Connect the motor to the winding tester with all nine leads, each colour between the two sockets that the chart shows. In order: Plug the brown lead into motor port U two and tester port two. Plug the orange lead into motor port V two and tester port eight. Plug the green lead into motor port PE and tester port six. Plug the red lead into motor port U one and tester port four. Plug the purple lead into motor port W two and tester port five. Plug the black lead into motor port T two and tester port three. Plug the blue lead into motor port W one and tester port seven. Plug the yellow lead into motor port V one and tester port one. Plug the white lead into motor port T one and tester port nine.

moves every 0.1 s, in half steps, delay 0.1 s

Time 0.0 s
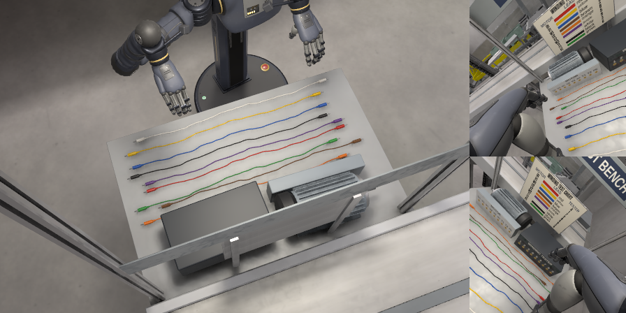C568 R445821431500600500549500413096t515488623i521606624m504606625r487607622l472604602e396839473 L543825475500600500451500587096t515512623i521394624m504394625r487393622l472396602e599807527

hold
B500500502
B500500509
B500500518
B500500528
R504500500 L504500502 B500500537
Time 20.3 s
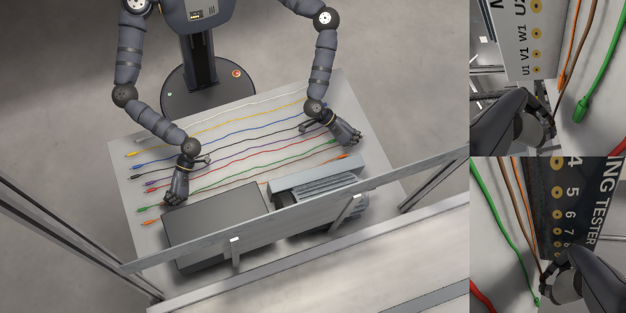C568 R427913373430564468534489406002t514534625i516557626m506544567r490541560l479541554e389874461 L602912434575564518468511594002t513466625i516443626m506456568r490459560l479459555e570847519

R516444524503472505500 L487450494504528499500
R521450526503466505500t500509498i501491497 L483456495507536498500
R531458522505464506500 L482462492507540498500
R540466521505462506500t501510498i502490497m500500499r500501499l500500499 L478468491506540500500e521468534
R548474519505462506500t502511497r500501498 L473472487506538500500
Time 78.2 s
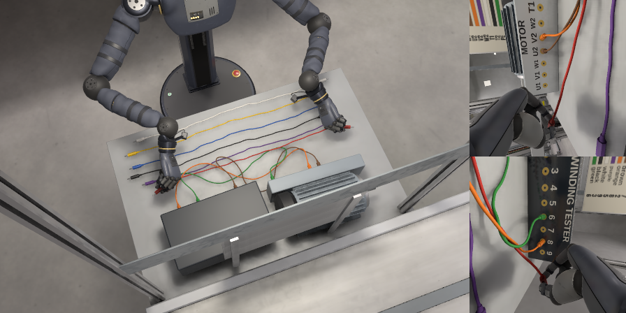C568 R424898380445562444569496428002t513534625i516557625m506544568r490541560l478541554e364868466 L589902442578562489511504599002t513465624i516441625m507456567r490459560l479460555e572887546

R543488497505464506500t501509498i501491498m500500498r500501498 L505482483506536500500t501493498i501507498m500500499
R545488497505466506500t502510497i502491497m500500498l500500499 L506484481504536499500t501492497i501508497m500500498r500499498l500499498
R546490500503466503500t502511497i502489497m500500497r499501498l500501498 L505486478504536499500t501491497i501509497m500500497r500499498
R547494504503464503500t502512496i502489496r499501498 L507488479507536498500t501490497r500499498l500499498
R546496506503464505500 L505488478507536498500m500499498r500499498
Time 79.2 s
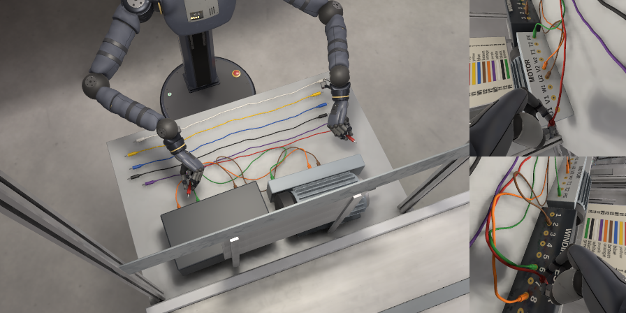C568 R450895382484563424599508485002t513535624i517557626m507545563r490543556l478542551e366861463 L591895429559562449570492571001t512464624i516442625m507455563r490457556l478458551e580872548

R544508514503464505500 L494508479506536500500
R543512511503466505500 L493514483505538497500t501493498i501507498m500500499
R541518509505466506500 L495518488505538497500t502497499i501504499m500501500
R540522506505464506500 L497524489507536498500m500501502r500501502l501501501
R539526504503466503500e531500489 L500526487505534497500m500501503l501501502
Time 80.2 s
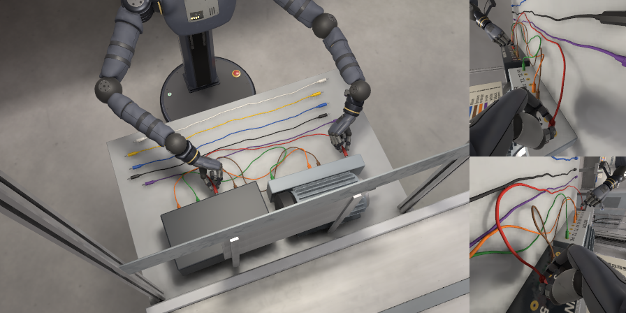C568 R469905385516566427593514533002t514534625i516557626m507545563r490543556l478542551e378860458 L588905421530567432595486529001t512465624i516442625m506456566r490458560l479459554e574871532

Rm500499503r500499503 L500498500
Rt501506498m500500502l500499502
hold
hold
Lm500500501
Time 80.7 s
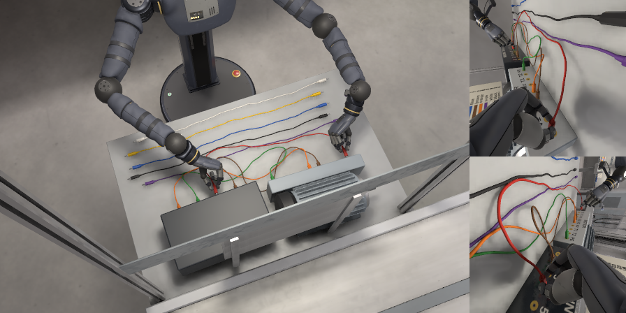C568 R469905385516566427593514533002t514534625i516558626m507544567r490542559l478540554e378860458 L588905421530567432595486528001t512465624i516442625m506456566r490458560l479459554e573871532

hold
R501504496502498501500 L503504499
R504512487503494503500 L504514495502498501500
R507514483505494504500 L505516491
R506508487504496501500 L503508490502498501500
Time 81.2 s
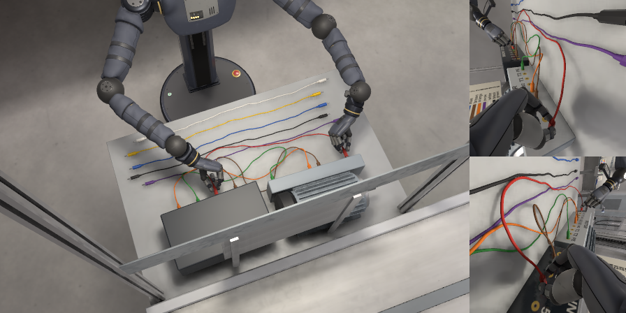C568 R470906383517568428592514536002t514535625i516558626m507544567r490542559l478540554e380861458 L589906420530567432595486529001t512465624i516442625m506457567r490458560l479459554e573871531

R502502492 L502500492
R499500496 L502498494
R501498496 L501498496
Rt500505499i501494498m500499501r500500501l501500501
hold
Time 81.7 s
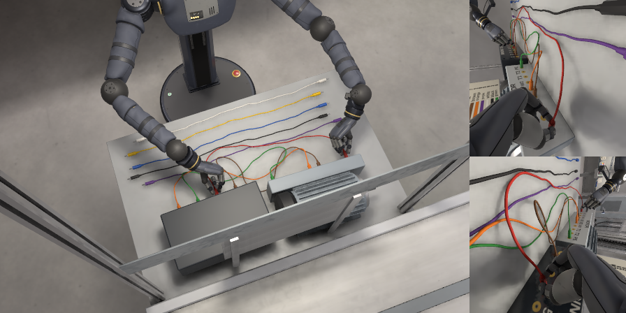C568 R471907381518568429592514537002t514535624i516558626m507544567r490542559l478540554e383862457 L589907418531567433595486529001t512465624i516442625m506457567r490458560l479459554e571870528

hold
hold
hold
Rt500510497i501492497r500500499l500501499 Lt501493498i501507497
Rt500511497i501491497m500501498r500500498l500501498 L501500498t501492498i501508497m500499498r500500498l500500499
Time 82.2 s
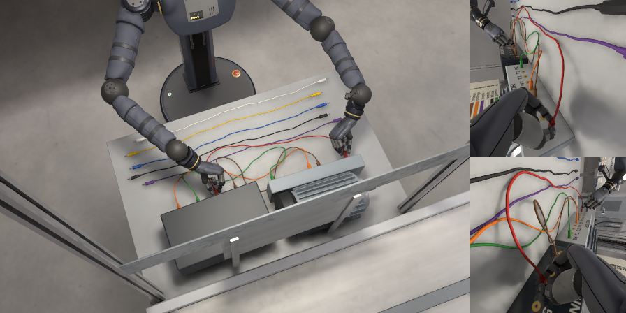C568 R471907381518568429592514537002t514534625i516557626m507543567r490542560l479540555e383861457 L589907418531568433595486530001t512465624i516442625m506456567r490458560l479459554e571870528

R501500496r500501497 L501500496r500499498l500500498
R502500492m500500497l500501498 L502500492m500500497r500499497
R503500490t501510497m500500497r500501498 L503500490t501492498m500500498l500499498
R503500490t501512496i502489496l500501499 L503500490t501490497i501509497
Rt501514496i502487496l500500499 L502500492t501488496i502510496m500499499
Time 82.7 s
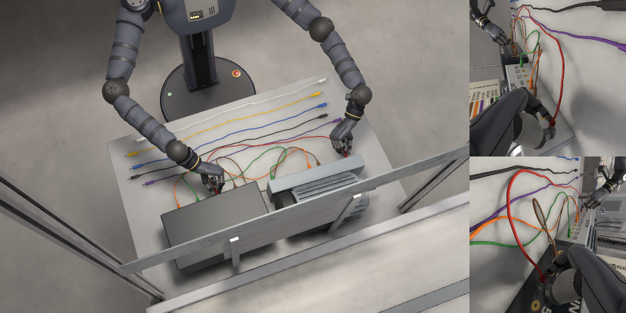C568 R471907381518568429592514537001t514535625i516557626m507544564r490543557l478542552e384862457 L590907417531568433595486530001t513465624i516443625m506456564r490457557l478459552e570870527

R502502492t501515495i503485495m500501499r500500499 Lt501486496i502512496m500499499
Rt501517494i503483494 Lt502485495i503514495r500499499
Rt501519493i503482492 Lt502483494i503515494
Rt501515495i502486494 Lt501487496i502513495
R501502498t500505499i500495499 Lt500496499i499504499r500501500
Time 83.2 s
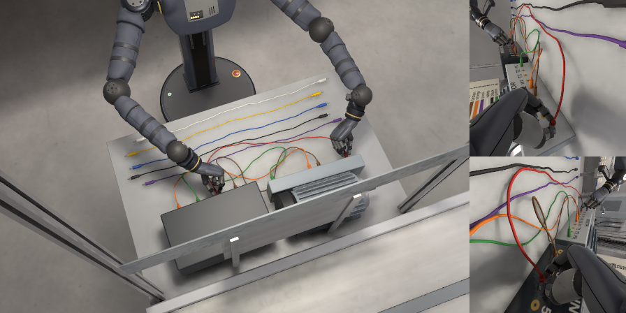C568 R471907380518568429592514537000t514535624i517556626m507545563r490543556l478542551e385862457 L590907417531567433595486530000t513464624i518443625m506455563r490457556l478458551e570869526

R498502499t500499500i500501500 L498502499t500501500i499499500
R495506509495502494500t500497500i499502500 L496506505493502502500t500502500i499498500
R490510518492504487500t500496500i500503500 L496508511487504507500
R489508522494502486500i500503500 L497506516489502509500
R491502516500500487500t500498500 L497500516493500508500
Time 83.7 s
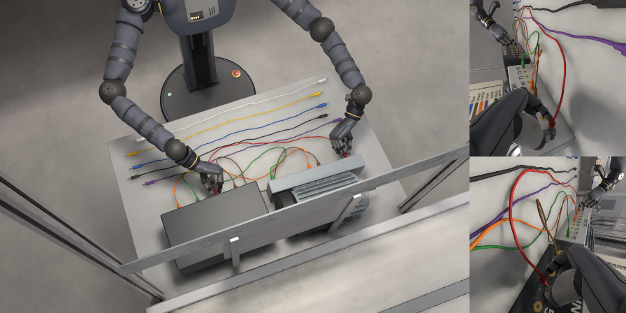C568 R470908382520565427593510535006t514532625i517560626m507545563r490543556l478542551e381863458 L589908418528565429595491529004t512467624i516441625m506455563r490458556l478458551e571872529

R496498507502500492500t501500500i499502500m500498503r500498502l500499501 L499500510498500506500
Rt501501500m500498507r500497504l501498505 Lt500501500m500500501r500500501
R500500500m500499508r500498506l500499504 L500500500499500502500t501501500i499499500m500499503r500500503l500500503
Rm500500504l501499503 Lt502501500m500501506r500501503l500501503
Rm500500502l500500502 Li500498500m500503506r500502507l501502506
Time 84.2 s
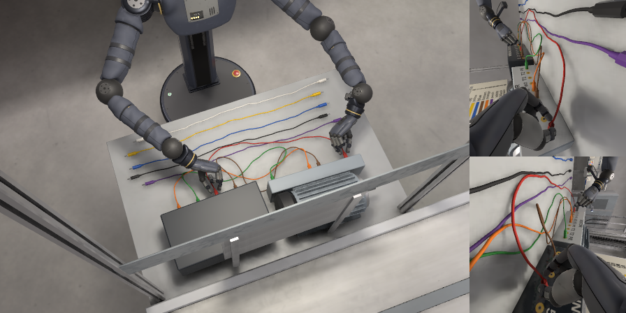C568 R469908384523564427594505535006t515532625i516562626m507543570r490540561l478540555e377865460 L589908420525564428596495529005t513467624i516440625m506454565r490458558l478459553e572874532

Rm499499503r500500502 Li500499500m500502506
Rr500500502l500500502 Lm500500505l500500503
R502502501t500506500i500493500m500501503r500500503l501499503 L500502500t501496500i500503500m500499504r500500503l500501503
Rm500501502 L500504500
R504502501t500506500i500492499r500500502 Li500504500
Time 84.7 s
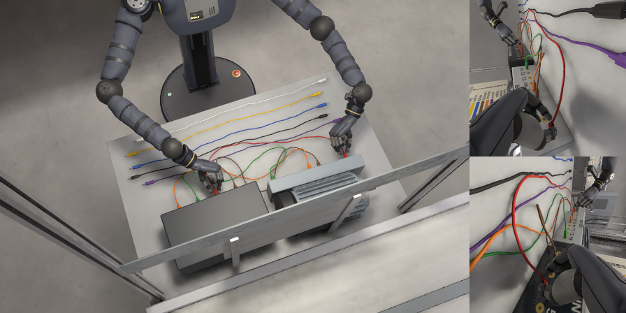C568 R469908384523564427594505535002t515534625i516559627m506543573r490540565l478539558e377865460 L589908420525564428596495529003t515466624i516440625m506456573r490460565l479461559e572874532

R503500497t500504500i501493499 L501500496t500497500i500504500
R502500492t501507497i502491497m500500499r500500499 L502500492t500497500
R504498489t501508497i502491497m500500497r500500497l500501498 L504498489t500501500i500501500
R505500483t500509497 L505498485t500494498i501506498m500500499r500500499l500499499
R506500481t499509497m500500497r500500497l501500497 L505500483m500500498r500500498l500499498
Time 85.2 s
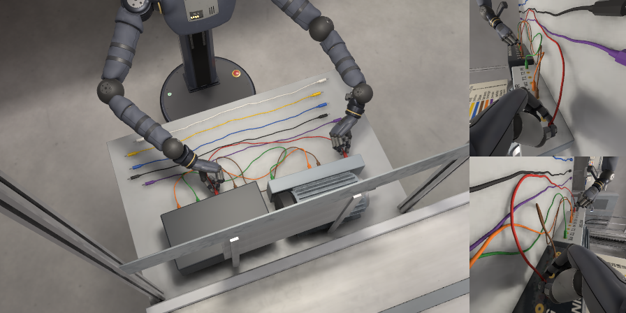C568 R470908383523564427594506535000t516536625i517554626m506544572r490540564l479539558e379866460 L589908419525564428596495529000t516464624i516443625m506456574r490460566l479461560e571874530

R505500478m500500497r500501498l500500498 L506500481m500500497r500500497
R506500475m500500498 L507500479t498494498m500500497l500500498
R506502475 L507502477
R507502479 L506504481
R505502478t499508498i500492497 L505502483r499499499l501500499
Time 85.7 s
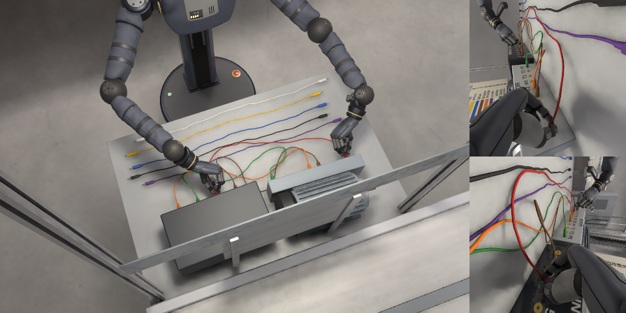C568 R471907382523565427593505535000t517536624i517554626m506544569r490541562l478539556e381866459 L590907418525565428596495529000t517464624i516444625m506456570r491460563l478461557e569872527

hold
L505504483
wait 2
R499502489t499504499i500496499 L502504492t498497499i500503499
R498502499t500499500i500499500e483488501 L499502504t500499500i500501500
R496496507t500498500i500501500e480488502 L495496509t500502500i500498500e520504529
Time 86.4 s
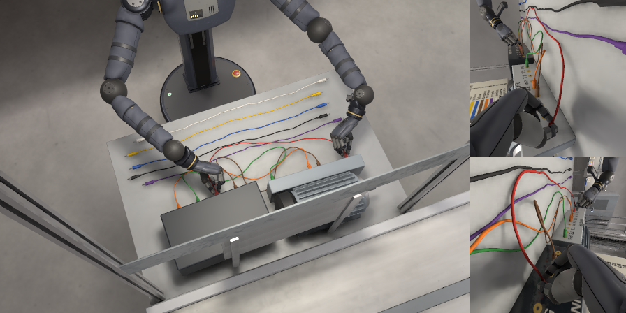C568 R471907382523565427594506535000t517536625i516554626m506544569r490541562l478539556e381866459 L590907418525564428596495529000t517464624i516444625m506456570r490459562l479460556e569872527

R494486513t501497500i500502500e480490502 L493488515t501503500i500497500
R492472518t501496500i500504499e478486504 L491472520t501503500i500496500
R491462520t500495500i499507500m500500501r500500501l500500501e476478503 L493462523t499503500i499496500m500500501r500500501l500500501
R494472513t499498500i499507500m500500502r500500502l500500502 L495472515i499497500m500500502r500500502l500500502
Rt498500500m500499503r500499503 Lt498501500i499497500
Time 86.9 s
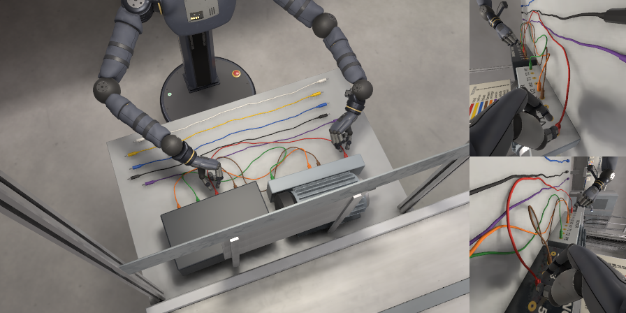C568 R469902385523564427594505534005t517531625i516558625m506544569r490541562l478539556e375862460 L588902421526564428595495529004t517467624i516440625m506456570r490459562l479460557e574872535

Rm500500502r500500502l501500502 Lt499501500m500500502r500500502l500500502
R501500498m500500502r500500502 Lt499501500m500500502
R497496501500502500500t499500500i500501500m500500502 L499498502t499502500
R484490505498510499500m500500502l500500501 L498492512500490500500r500501501
R468486507499522497500 L500486521498478499500i500499500
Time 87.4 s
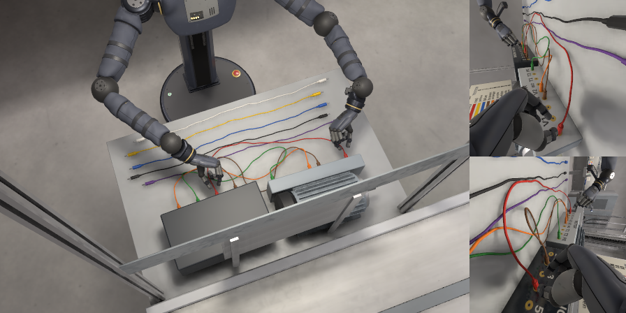C568 R469901386523564427594506534007t515531625i515563626m506543573r490541565l479539559e374861460 L588901422525564428596495529007t516469624i515438625m507456574r490459565l478461559e575872536

R462486509499530496500 L496486526497470501500
R459488510499534496500 L493488527497466503500
R460490508499536497500 L492492525495466503500
R458492506499538497500 L494494525495466503500
R458496506497538495500 L494496525497464503500
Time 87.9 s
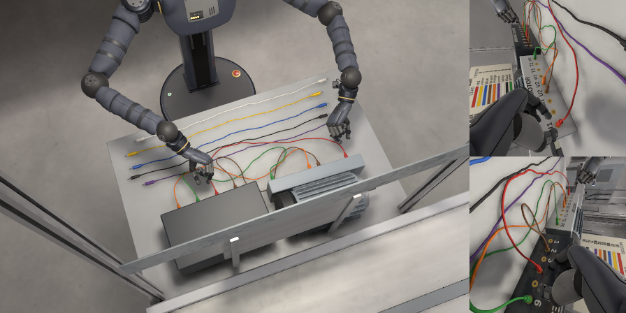C568 R459898388504563422600503509008t515531625i516563626m506543574r490541566l479539559e366859463 L588898429543563435585497553009t515470624i516437625m506456574r490460566l478461559e581872548

R456498507497538495500 L494496525497464503500
R458500508497538497500 L492498525496464501500
R456500505499538497500 L494500525496464501500
R459502504499538497500 L497500524497464503500
R458502506497536497500 L497500524497462503500
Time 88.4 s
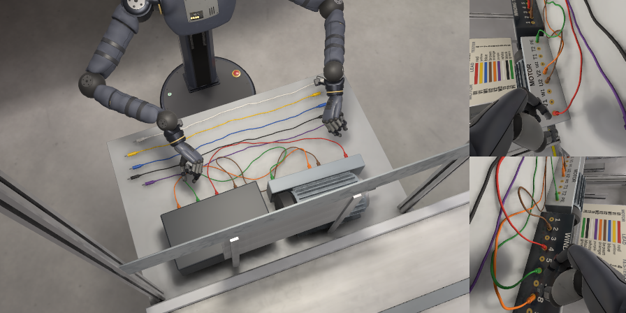C568 R446898389480562424597500474008t515531625i516563626m506543574r490541566l479539559e361865467 L587898436561562450563500577009t515470624i516437625m506456574r490460566l478461559e582874556

R458502506497536497500e496508505 L497500524496462501500
R456500505499538497500 L497500524496464501500
R456500505499538497500 L497500524497464501500
R458502506499536497500 L497504524497464501500
R459502504497538497500 L497504522496462501500
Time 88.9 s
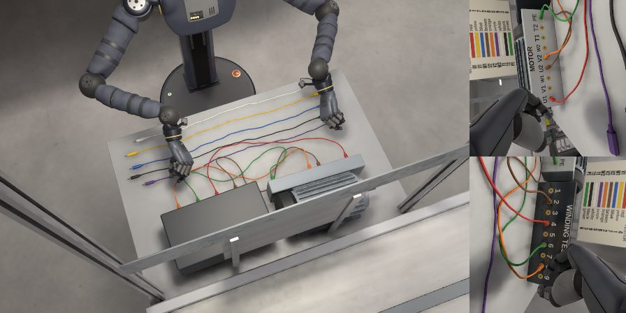C568 R434898391458562434582496443008t515531625i516563626m506543574r490541566l479539559e361868468 L586898443573562471534504594009t515470624i516437625m506456574r490460566l478461559e579881556

R459502504497538497500 L497506522496462501500
R457504503499538497500 L497508522497464501500
R457508503499536497500 L497512522497464501500
R459514504499536497500 L498516520497464501500
R461520503499538497500 L497518516497464501500e479518472
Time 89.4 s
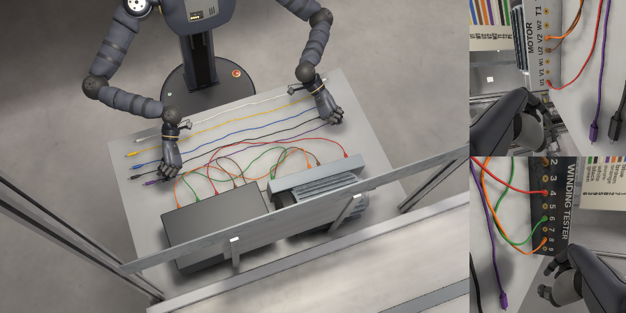C568 R422899393440563450558492419008t515531625i516563626m506543574r490541566l479539559e363871468 L586900450578563494501508600009t515470624i516437625m506456574r490460566l478461559e573887551

R466526502499538496500e521512494 L498522514497464501500
R470532501499534497500 L500522513497466501500
R472536502498522499500 L500532515499480502500
R478538504 L498536514500492500500
R486522504 L499524510
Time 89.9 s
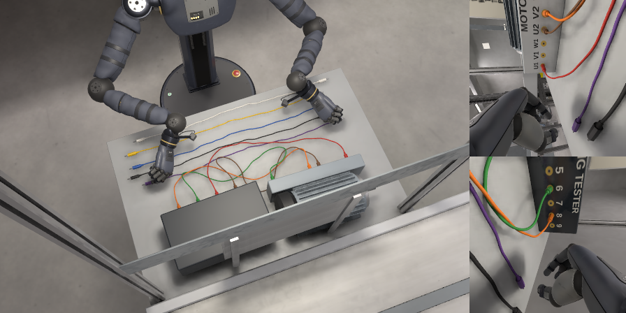C568 R412907394429564469532490406008t515531625i516563626m506543574r490541566l479539559e367875468 L586906455575564515473510596009t515470624i516437625m506456574r490460566l478461559e568892546

hold
hold
hold
R499516497 L501516498500498500500
R499532497 L501532498500494500500
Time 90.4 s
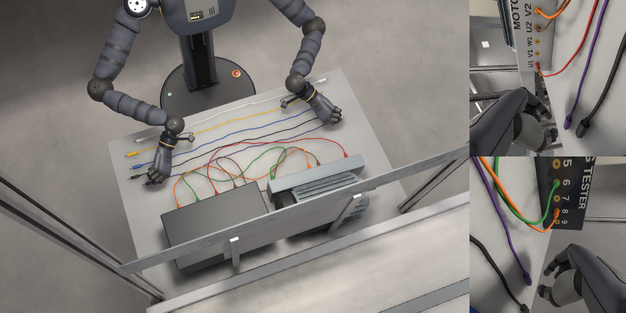C568 R411909394429564470531490406008t515531625i516563626m506543574r490541566l479539559e366876469 L585909456575564515472510595009t515470624i516437625m506456574r490460566l478461559e567893547

R498540499 L501538498
R500534500 L501534498500498500500
R500526500 L500528500
R500518500 L499522502
R499512502
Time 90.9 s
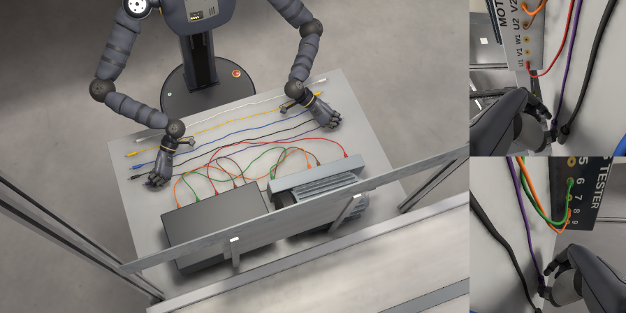C568 R410918394429564470531490406008t515531625i516563626m506543574r490541566l479539559e367879470 L586918456575564517469510595009t515470624i516437625m506456574r490460566l478461559e565896547

Rt502499500
Rt503498500 Lt504501501
Rt504498500 Lt504502501
Rt504504500i500495500 Lt504498501i500503500
Rt503504501 Lt503497501
Ri500494500 Lt503496500i500504500
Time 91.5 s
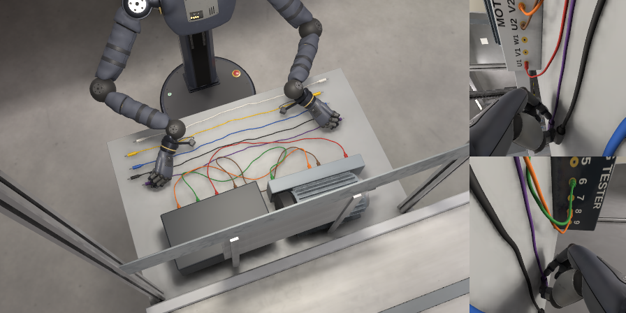C568 R410919394429564469531489406006t512532624i516562626m506543574r490541566l479539559e367880470 L585918456575564517469511595007t512469624i516437625m506456574r490460566l478461559e564896547

Rt503505500i501494500 Lt503495500i500504500
Rt503503499i500497499 L503506499t503494500i500504500
Rt504508497i501493497m500500498r500500499l500500499 Lt503499500i500499500
Rt504510497i502491496m500500497r500500497l501500497 Lt504496499i501504499
Rm500500497 Lt504492497i501509497m500500497r500500497l501500498
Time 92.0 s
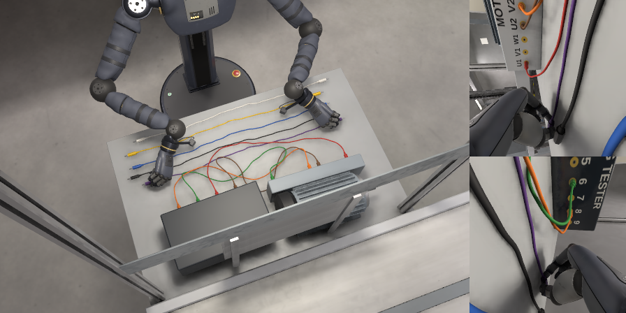C568 R410919394429564469531489406002t512534624i516558626m506543574r490541565l478539559e367880470 L585919456575564517469511595002t511465625i516441626m506456574r490460566l478461559e564897547

R500502500m500500497r500500497
R500496500m500500497r500500497l501500498 L500496500t504491497m500500497r500500497l501500497
R500486500m500500497l500500498 L500486500m500500497r500500497
R501470498t503508498i501493498m500500497r500500497l500500498 L500470500t503493499i501507498m500500497l501500498
R500462500t502505499i500495499m500500497l500500498 L500462500t502496500i501505499m500500497r500500497l500500498
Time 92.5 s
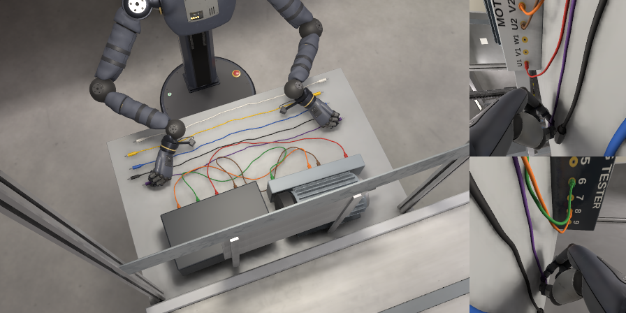C568 R410918394429564470531490406001t513535624i517558625m506544569r490541561l479539555e366879470 L586918456575564517469510595001t513464624i516441625m507456570r490460562l479460556e565896547

R499474502t501505499i500496499r499501498l500501499 L500474500t501496499i501504499m500500497r500499498
R500490500r499501500 L500490500l500499499
Rm500500501l500501501e497492497 Lm500501500r500498500
hold
hold
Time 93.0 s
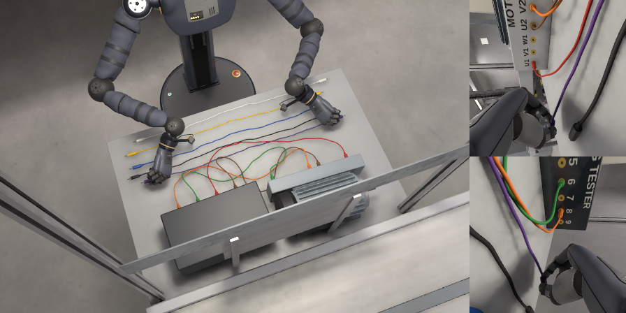C568 R410912394429564469531490406002t514534625i516558626m506544567r490541559l478540554e366877469 L585913456575564517469510595002t514465624i516442626m507456567r490459560l479460554e566895546

R507482492502492501500 L500480487500508500500
R514464483501484503500 L500464473503516499500
R517458478501474503500 L498458466505524497500
R519464481503468503500 L497462463505532497500e520470496
R521466479503464505500t500506498i500494498r500500501 L493464462504536499500t500494499i501505499
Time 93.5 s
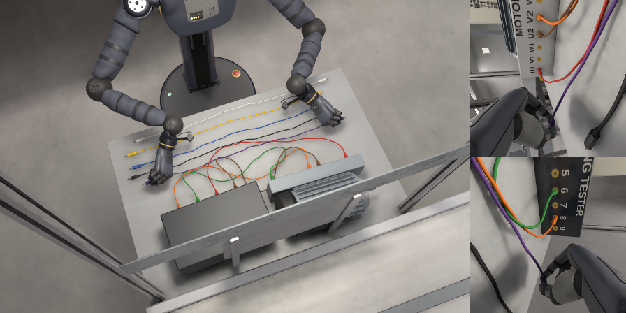C568 R413907391432563463542491410002t514534625i516558626m506544568r490541560l478541554e364874469 L585907451577563511479509597002t514465624i516442626m507456568r490458560l479459554e567892544

R525468481503462505500t500507498i501493498r501500500 L492468460504536499500
R526474479505462506500i501492498m500500499r500500499l500500499 L490474457505536497500t500494498i501506498
R528478477505464506500t501509497i501491497m500501498r500501498l500500498 L487478454505536497500t500493498i500507497m500499499r500500499l500500499
R532482479503464503500t502510497m500500497r500501498l500501498 L481482454506538500500t501492498i501508497m500499498r500499498
R538484480503464503500t502511497i502490496m500500497r500501498l500501498 L477486455506538500500t502490497i501508497m500500497r500499497l500499498
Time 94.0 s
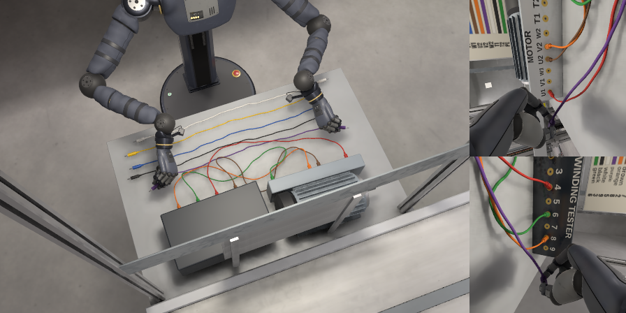C568 R420899384444561444569497428001t513535624i516558626m506544567r490542559l478541553e360868469 L583899439578561488512504599001t512465624i516442625m507456567r490458560l479459554e571885543

R538486485503464505500m500501497r500501498 L473486458505536497500t502489497i501509497m500500497
R540488487505464506500m500501498 L471490459505536497500r499499498l500499498
R541492490505462506500 L468492461504536499500t502490497m500499498
R543492490503462503500 L466492462506536500500
R543496497503464503500 L463496465506536500500
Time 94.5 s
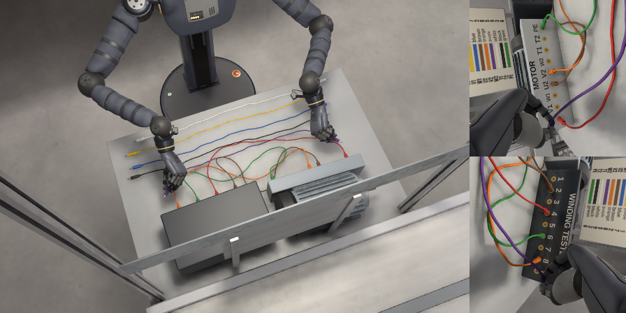C568 R431896380463561430589503455001t513535624i516557625m507545563r490543557l478542552e361864467 L576896426572561466544498590001t512465624i516442625m507455564r490457557l478458551e572880539

R542498501503464505500 L457500470505538497500
R542502505505464506500 L455502475505538497500
R542502507505464504500e507476490 L455502477506536500500
R543504509505464504500 L454504479506536500500
R541506511503464505500 L452506479505536497500
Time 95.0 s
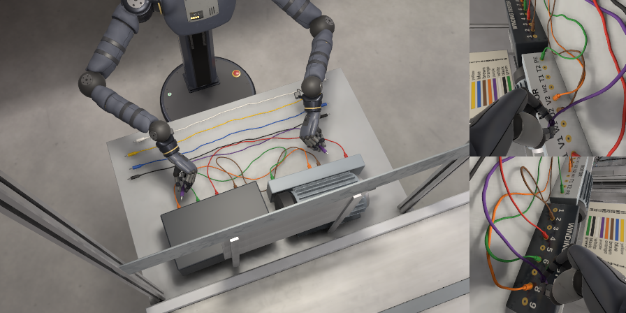C568 R444896380485563424599508487001t513535624i516557625m507545563r490543557l478542551e363860464 L564895418558563448571492570001t512465624i516442625m507455563r489457556l478458551e572876534

R539512508503464505500 L452512479505536497500
R540518506505464506500 L455516477506536500500
R537522503505464506500 L461522477506536500500
R535526503503464503500t502507498i501494498 L465526477505534497500t502491497i501508497r500500499
R532530499501472503500m500500501 L469530480505526497500t503490497i502509497
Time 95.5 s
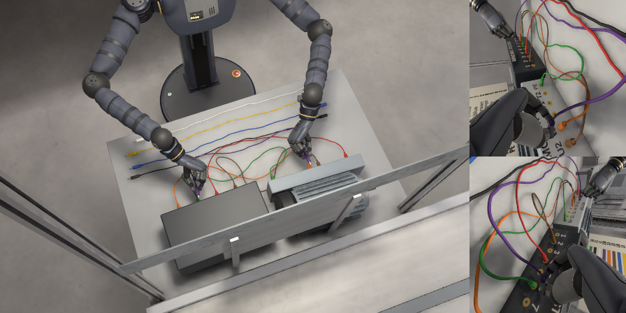C568 R455899382507565424597513520001t513535624i516557625m507545563r490543557l478542551e369858461 L551899411539565435590488542001t512465624i516442625m507455563r489457556l478458551e569874527

R528528498501482503500t502505499i500495499m500499502r500499501l501499501 L474528481503516499500t502493498i501506498
R517518499i500496499m500499503r500499502l501499502 L485518489500508500500t502496499i500503499m500501501r500500501l501501501
Ri500495499m500499503 Lm500501503r500501503l501501502
Rr500500502 Ll501501503
Rm500500502l500500501 Li501504499m500500503r500501502
